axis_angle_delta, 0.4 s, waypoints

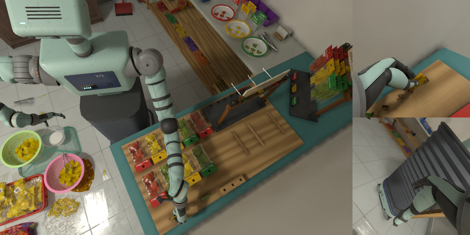R 63 -379 741, 1 0 -100, -50 87 -1, 81, tips 13 -10 103, 18 89 104, 3 90 105. L 674 261 829, 9 -26 -96, -94 -33 0, 0, tips 13 -34 105, 17 -46 105, 3 -46 106. Base. Camera 580 240 1749, -39 10 -91, 16 99 4

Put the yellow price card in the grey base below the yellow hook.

right position: 0.0 0.0 0.0; rotation: -0.99 -0.16 -0.01 0.1
left position: -2.1 2.3 5.2; rotation: 0.06 -0.35 -0.94 2.3; thumb: 0.1 -0.8 -0.2; index: 0.0 0.3 -0.1; middle: 0.1 0.4 -0.1
base: 0.0 0.0 0.0
